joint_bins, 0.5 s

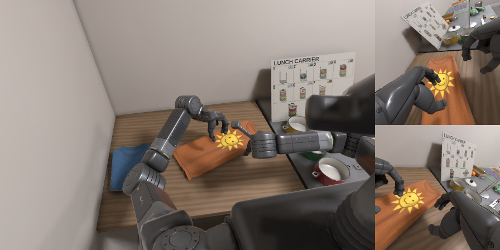R joints 66 25 -84 119 26 -115 135, 438 -81 105, 27 17 -95, 64 -76 5, 46, tips 15 17 124, 24 77 125, 6 78 125, -10 40 66, -21 39 60. L joints 57 18 -46 76 72 -74 -12, 533 17 104, -21 -15 -96, -57 82 0, 46, tips 15 -16 124, 23 -77 125, 6 -78 126, -10 -40 66, -22 -39 60. Torso joints 303. Base. Camera -63 216 764, 72 -8 -69, -16 -99 -4

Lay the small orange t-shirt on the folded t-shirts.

154 116 101 121 164 129 181 122 128 128 128 128 128 128 128 128 128 128 128 128 128 128 128 144 107 128 77 147 116 84 122 128 128 128 128 128 128 128 128 128 128 128 128 128 128 128 128 128 128 128
